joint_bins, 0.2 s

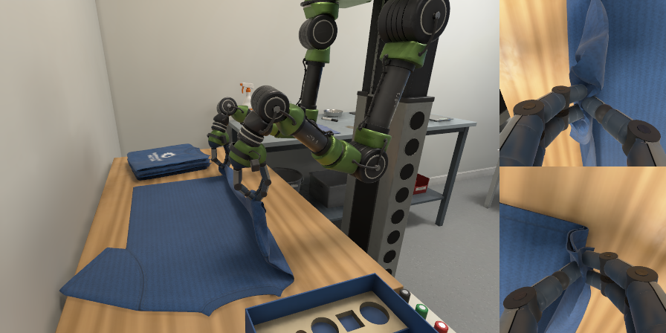R joints 10 -1 115 -162 88 -27, 461 -257 869, -18 0 -98, -91 -37 17, 0, tips 0 -9 146, 12 7 147, -12 8 147. L joints 2 8 119 8 -98 171, 497 219 955, -18 0 -98, 96 -20 -18, 0, tips 0 8 146, 12 -4 147, -12 -4 147. Torso joints 633. Base. Camera 728 843 1284, -31 -88 -35, -94 33 0

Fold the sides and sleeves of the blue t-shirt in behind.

128 133 121 130 129 127 0 128 128 128 128 128 128 128 128 128 128 137 110 128 135 128 0 128 128 128 128 128 128 128 128 128 128 128 128 128
